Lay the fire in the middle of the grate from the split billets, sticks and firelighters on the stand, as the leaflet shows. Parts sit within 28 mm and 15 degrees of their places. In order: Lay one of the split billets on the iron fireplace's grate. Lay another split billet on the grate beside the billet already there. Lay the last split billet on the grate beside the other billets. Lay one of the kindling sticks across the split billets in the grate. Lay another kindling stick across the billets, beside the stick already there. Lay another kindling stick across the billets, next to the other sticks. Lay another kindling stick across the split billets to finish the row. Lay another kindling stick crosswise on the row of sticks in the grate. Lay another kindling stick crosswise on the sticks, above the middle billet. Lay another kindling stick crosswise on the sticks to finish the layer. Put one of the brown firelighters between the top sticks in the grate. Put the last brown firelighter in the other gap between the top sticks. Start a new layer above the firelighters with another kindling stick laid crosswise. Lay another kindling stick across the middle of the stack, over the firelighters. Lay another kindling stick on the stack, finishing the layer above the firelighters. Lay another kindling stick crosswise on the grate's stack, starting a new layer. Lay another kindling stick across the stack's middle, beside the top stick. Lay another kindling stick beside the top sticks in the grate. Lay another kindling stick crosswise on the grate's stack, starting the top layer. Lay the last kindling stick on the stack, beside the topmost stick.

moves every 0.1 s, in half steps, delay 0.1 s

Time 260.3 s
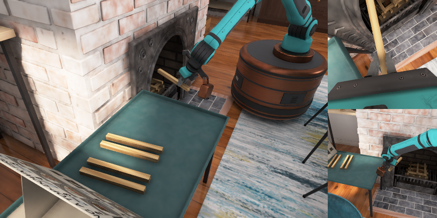C537 R527656510469588536578502563019

R469546633505532510500
R467550629505530510500
R463554628505530512500
R463556626507530513500
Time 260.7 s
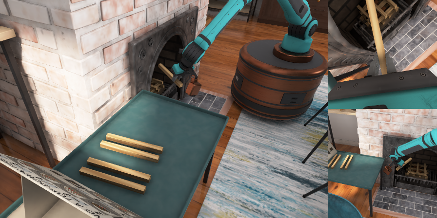C537 R521664532471585543587505548019

R463558626507530513500
R459560624507528513500
R456558622505526516500
R452560621506526518500
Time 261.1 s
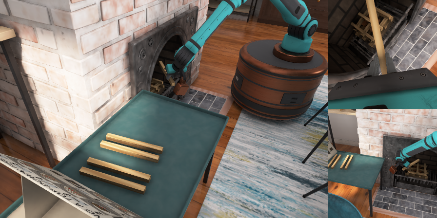C537 R514674553473582551594510533019

R450562619508526521500
R444562615508526523500
R438562612510524527500
R427560603511524531500
